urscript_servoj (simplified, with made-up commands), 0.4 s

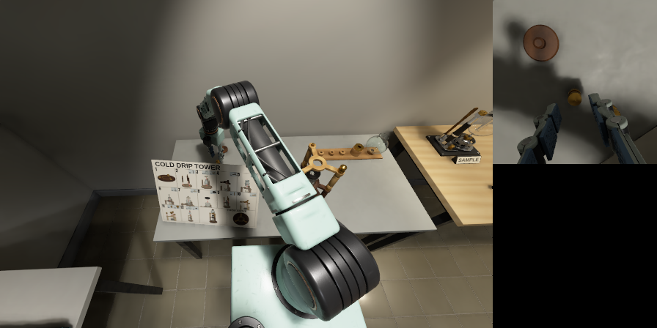R joints -24 73 1 61 -2 46 56, 600 264 797, 0 -1 -100, -50 -87 1, 42. Torso joints 450. Base. Camera -8 132 1575, 58 -2 -82, -4 -100 0
servoj([-0.4232, 1.2761, 0.0228, 1.0640, -0.0349, 0.8082, 0.9762])
rq_move(178)
set_torso([0.450])
set_base([0.000, 0.000, 0.0000])

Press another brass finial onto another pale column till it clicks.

servoj([-0.4160, 1.3245, 0.0272, 1.0337, -0.0307, 0.7854, 0.9666])
